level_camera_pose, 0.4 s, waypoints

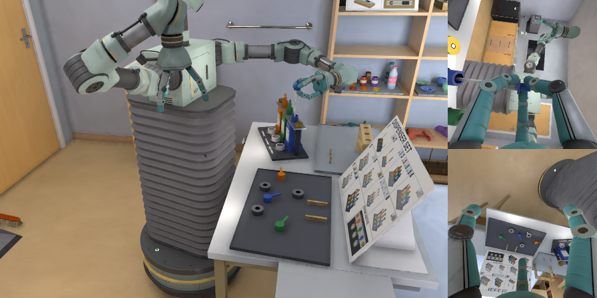R -144 362 1001, 0 100 0, 46 0 89, 142, tips 0 -82 147, 71 41 147, -71 41 147. L 281 460 1351, -89 5 -44, 23 -80 -55, 15, tips 0 11 145, 13 -7 147, -18 -9 147. Base. Camera 1537, -1 47 88, 100 2 0
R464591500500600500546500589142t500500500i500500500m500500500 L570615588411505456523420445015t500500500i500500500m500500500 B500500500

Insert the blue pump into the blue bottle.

L570626587411505456523420445000t499499500i492502497m510504496
